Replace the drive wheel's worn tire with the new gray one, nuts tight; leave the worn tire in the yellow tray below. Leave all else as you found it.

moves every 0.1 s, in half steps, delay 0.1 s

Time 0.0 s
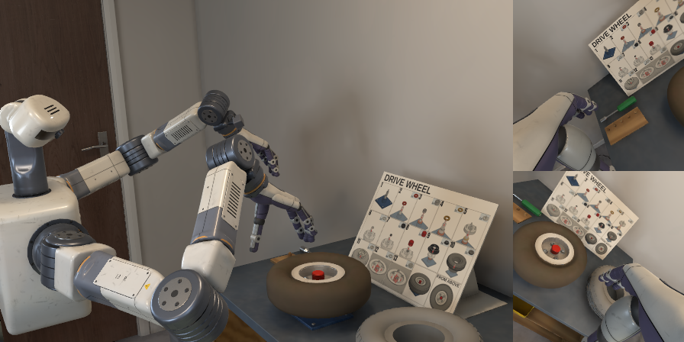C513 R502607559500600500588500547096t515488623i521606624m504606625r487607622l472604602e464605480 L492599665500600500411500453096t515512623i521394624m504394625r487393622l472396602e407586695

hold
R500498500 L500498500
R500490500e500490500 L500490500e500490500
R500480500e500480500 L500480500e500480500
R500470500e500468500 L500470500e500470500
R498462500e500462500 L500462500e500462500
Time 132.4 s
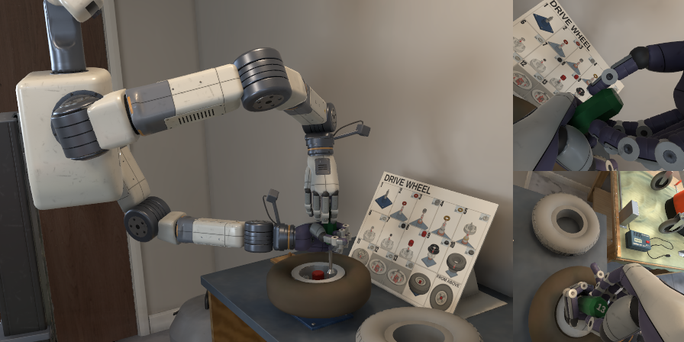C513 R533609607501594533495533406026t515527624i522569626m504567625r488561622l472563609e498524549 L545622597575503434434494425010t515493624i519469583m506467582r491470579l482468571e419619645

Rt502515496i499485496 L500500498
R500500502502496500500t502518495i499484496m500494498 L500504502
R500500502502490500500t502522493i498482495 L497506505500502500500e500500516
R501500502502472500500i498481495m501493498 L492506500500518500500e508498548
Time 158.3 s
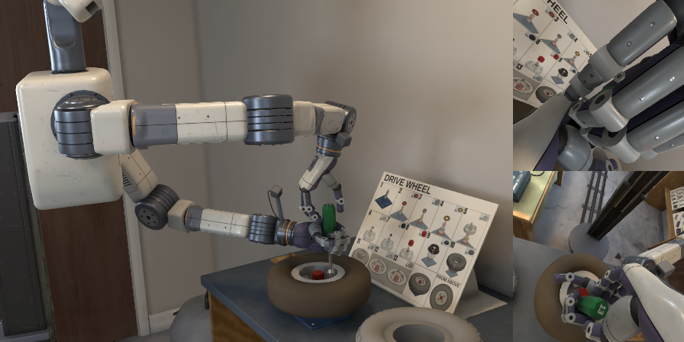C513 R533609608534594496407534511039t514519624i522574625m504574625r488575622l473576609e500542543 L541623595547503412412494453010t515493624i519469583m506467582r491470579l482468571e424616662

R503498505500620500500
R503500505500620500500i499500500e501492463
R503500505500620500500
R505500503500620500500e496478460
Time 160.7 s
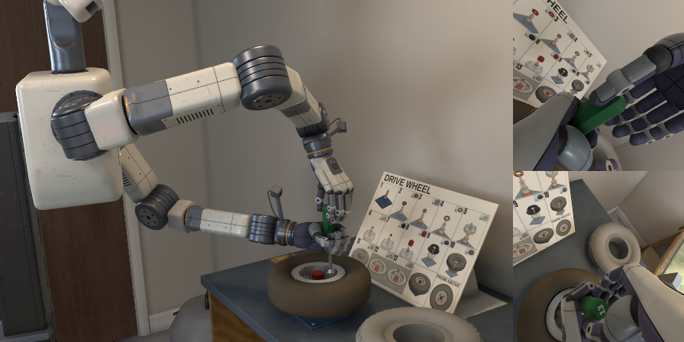C513 R534609607476594524567534434032t515523624i521569625m504570625r488570622l472571610e498523542 L541623595547503412412494453010t515493624i519469583m506467582r491470579l482468571e424616662

R501500502500450500500t500504500i500496500m500495500r500495500l500496500
R503500503500420500500t500508498i500496499m500498499r500495500l500496500
R501502504500396500500t502525492i500486496m500494497e500504469
R501502504500384500500t504540482i500478492m500490495
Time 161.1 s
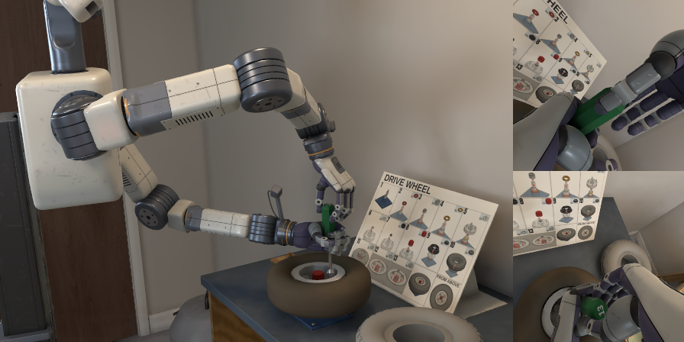C513 R534609608467594509591534475027t515526624i521568625m504567625r488564622l472566610e498524537 L541623595547503412412494453010t515493624i519469583m506467582r491470579l482468571e424616662

R499500506500380500500t505540482i499477492m500489496
R496500507500378502500i499474491m501487496r500498500l500498500e502522469
R494500507500378502500t505537484i498475491e502522478
R493502504500382502500t504532486i498478493m501488496
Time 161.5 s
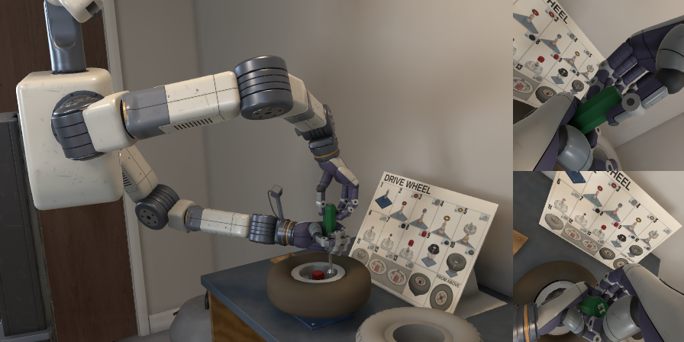C513 R534609608472594481579534551024t515529624i522569625m504567625r488562622l472564610e498527532 L541623595547503412412494453010t515493624i519469583m506467582r491470579l482468571e424616662

R493502502500384502500t503526490i498481494m500491497
R492502500499384504500t502520494i500484496m501493498
R492502498499384504500t501516495i500487497e504540507
R494502499500382502500t501515496m501494498e504532517
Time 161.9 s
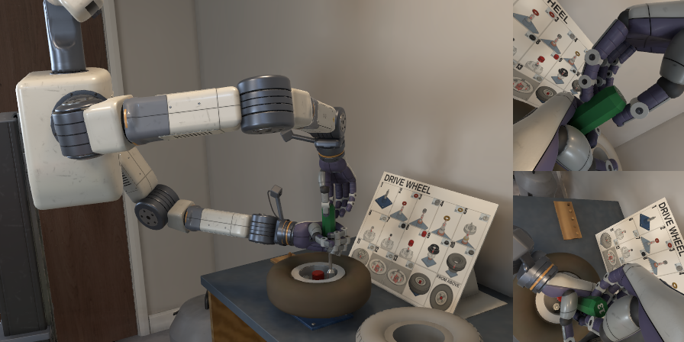C513 R533609608493594467519534592025t516527624i522569626m504567625r488562622l472564610e499535530 L540623595547503412412494453010t515493624i519469583m506467582r491470579l482468571e424616662

R494502499498380501500t501514496i498488497m500495498
R495502497498380500500t501512497
R495500495498378500500t501515496i499487497e503520536
R495500495498380500500t502521493i499484495m501494498
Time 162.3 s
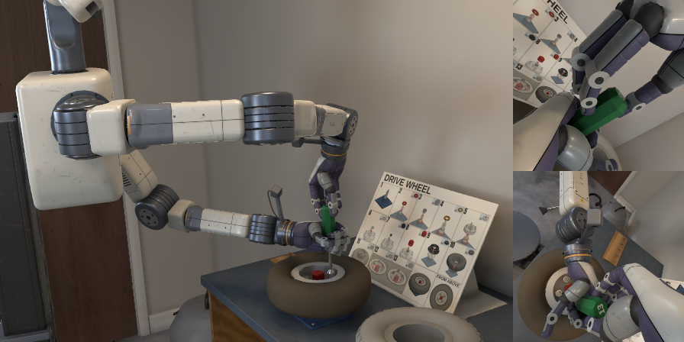C513 R533609608520594473445534576026t515527624i521568625m503566625r488562622l472564610e500541536 L540623595547503412412494453010t515493624i519469583m506467582r491470579l482468571e424616662

R497500495498380500500e502506542
R500500494500380500500t502519494i499486496
R501500494500378500500t502520494i499485496e500496533
R501500494498380500500t502524492i499483495m501493498
